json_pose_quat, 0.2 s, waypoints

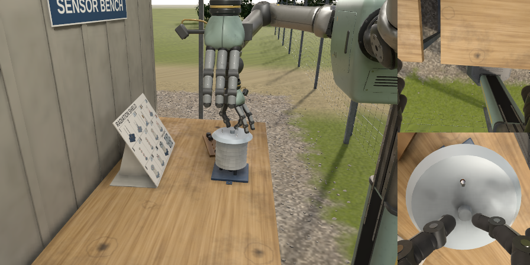R 452 -187 217, -3 3 -100, -87 49 3, 17, tips 0 -18 144, 23 79 144, 0 17 146, -23 79 145. L 449 353 496, 0 0 -100, 0 -100 0, 126, tips 0 76 145, 23 -74 147, 0 -74 147, -23 -74 147. Base. Camera 396 996 660, 15 -91 -38, -99 -16 0
{"right": {"position": [0.452, -0.187, 0.217], "rotation": [0.004, 0.506, -0.862, -0.017], "gripper": 0.017, "thumb": [0.000, -0.018, 0.144], "index": [0.023, 0.079, 0.144], "middle": [0.000, 0.017, 0.146], "ring": [-0.023, 0.079, 0.145]}, "left": {"position": [0.449, 0.353, 0.496], "rotation": [0.002, 1.000, -0.001, -0.001], "gripper": 0.126, "thumb": [0.000, 0.076, 0.145], "index": [0.023, -0.074, 0.147], "middle": [0.000, -0.074, 0.147], "ring": [-0.023, -0.074, 0.147]}, "base": [0.000, 0.000, 0.000]}

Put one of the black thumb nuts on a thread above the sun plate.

{"right": {"position": [0.460, -0.206, 0.225], "rotation": [0.005, 0.506, -0.862, -0.018], "gripper": 0.024, "thumb": [0.000, -0.023, 0.144], "index": [0.023, 0.096, 0.135], "middle": [0.000, 0.022, 0.146], "ring": [-0.023, 0.096, 0.135]}, "left": {"position": [0.448, 0.353, 0.496], "rotation": [0.002, 1.000, -0.001, 0.000]}}
